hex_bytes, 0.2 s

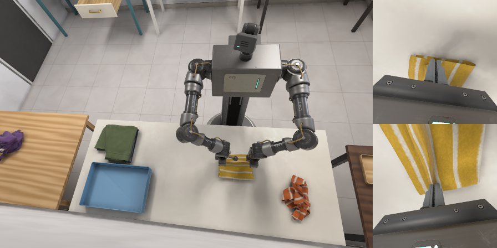R 70 1437 380, 0 100 -4, -8 -4 -100, 2. L 267 1437 364, 0 100 -4, -8 -4 -100, 3. Base. Camera 2270, -11 90 43, 99 12 0

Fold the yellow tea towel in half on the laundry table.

7FF7DB852800800800F898007E484E800800800F82800800800
